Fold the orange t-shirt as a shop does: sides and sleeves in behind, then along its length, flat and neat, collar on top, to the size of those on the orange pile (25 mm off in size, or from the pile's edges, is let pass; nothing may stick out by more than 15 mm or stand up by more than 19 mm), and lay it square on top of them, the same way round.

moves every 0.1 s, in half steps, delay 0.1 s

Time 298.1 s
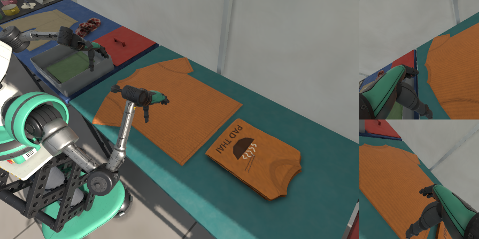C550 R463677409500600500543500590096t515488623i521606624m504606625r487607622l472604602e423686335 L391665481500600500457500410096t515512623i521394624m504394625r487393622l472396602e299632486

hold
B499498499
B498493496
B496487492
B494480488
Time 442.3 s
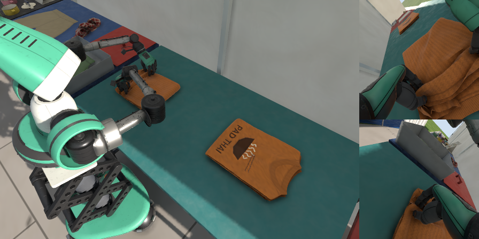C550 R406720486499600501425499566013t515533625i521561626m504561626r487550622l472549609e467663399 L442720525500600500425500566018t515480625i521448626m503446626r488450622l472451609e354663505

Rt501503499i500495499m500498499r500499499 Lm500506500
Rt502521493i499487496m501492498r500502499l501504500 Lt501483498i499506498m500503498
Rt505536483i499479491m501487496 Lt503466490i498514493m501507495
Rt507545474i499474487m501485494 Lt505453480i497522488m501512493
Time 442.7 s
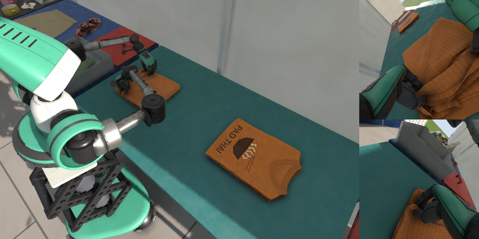C550 R406720486500600501425499566007t515537624i521558626m504559626r487551622l472551609e467663399 L442720525500600500425500566010t515476625i521453624m504450626r488453622l472451609e354663505

Ri498474487r500499499l500501500 Lt505455478i497522487m501513493
Lt505457479i496522488
Rt507540476
Rr501493497l500499500 Lt505456478i497523487m500514493
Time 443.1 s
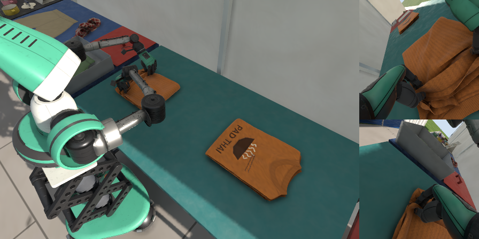C550 R406720486500600501425499566003t515540624i522558626m504558626r487553622l473553609e467663399 L442720525500600500425500566003t515471624i521454624m505452625r487452622l472451609e354663505

Rm501486494
Lt506455477
hold
Rt506541475i497473487
Rm499487493
hold
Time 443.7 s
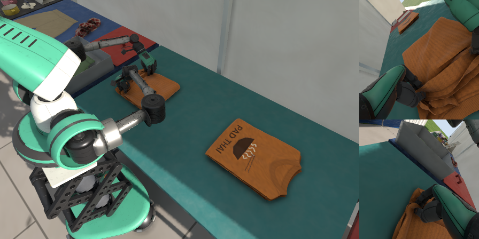C550 R406720486500600501425499566003t515540624i522558626m506557626r487551621l473552609e467663399 L442720525500600500425500566003t515470624i521454624m504452625r487453622l472451609e354663505

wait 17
R502510498 L500508502
R504502499 L500500502
R504494499 L500492502
R504486499 L500486502
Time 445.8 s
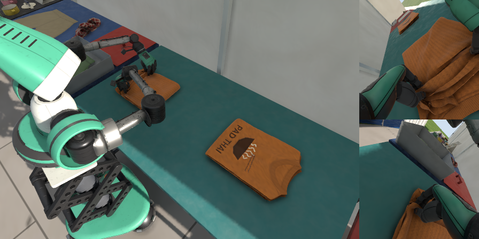C550 R406720486500600501425499566003t515540624i521558626m503557625r487550621l473552609e467663399 L442720525500600500425499566003t515470624i521453624m504452625r487453622l472451609e354663505

R500480498 L500480500
R500476498 L500476500
R500476498 L502476498
R500478500 L502476500
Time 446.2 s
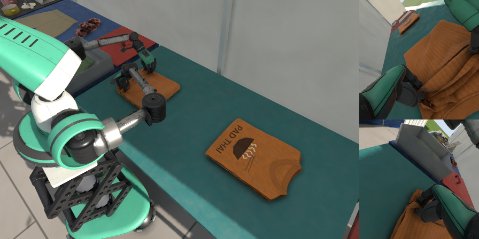C550 R407716486500600500425500566002t515540624i521559626m503556625r487550621l473552609e467662398 L442716525499600500425500566002t516470624i521453624m504452625r487453622l472451609e353661505

R500478500 L500478498
R500478500 L500478500
R500478498 L500480500
R500486498498500500500 L500486500
